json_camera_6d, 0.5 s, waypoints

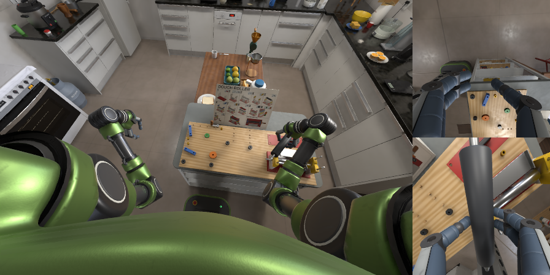R 442 25 784, 8 53 85, 72 56 -42, 35, tips 0 -25 144, 12 27 146, -12 27 146. L -382 -33 769, 0 47 88, 27 -85 45, 35, tips 0 26 145, 12 -26 146, -12 -26 146. Base. Head 8 62. Camera 1825, 0 -47 -88
{"right": {"position": [0.442, 0.025, 0.784], "rotation": [0.694, -0.638, 0.332, 0.715, 0.561, -0.417], "gripper": 0.035, "thumb": [0.000, -0.025, 0.144], "index": [0.012, 0.027, 0.146], "middle": [-0.012, 0.027, 0.146]}, "left": {"position": [-0.382, -0.033, 0.769], "rotation": [-0.963, -0.236, 0.127, 0.268, -0.851, 0.452], "gripper": 0.035, "thumb": [0.000, 0.026, 0.145], "index": [0.012, -0.026, 0.146], "middle": [-0.012, -0.026, 0.146]}, "base": [0.000, 0.000, 0.000], "head": [0.133, 1.081]}

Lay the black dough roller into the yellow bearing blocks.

{"right": {"position": [0.512, 0.072, 0.748], "rotation": [0.986, -0.152, 0.070, 0.167, 0.852, -0.496], "gripper": 0.020, "thumb": [0.000, 0.007, 0.130], "index": [0.012, -0.002, 0.136], "middle": [-0.012, -0.002, 0.136]}, "left": {"position": [-0.382, -0.033, 0.769], "rotation": [-0.963, -0.235, 0.128, 0.268, -0.851, 0.452], "gripper": 0.035, "thumb": [0.000, 0.026, 0.145], "index": [0.012, -0.026, 0.146], "middle": [-0.012, -0.026, 0.146]}, "base": [0.000, 0.000, 0.000], "head": [0.133, 1.081]}
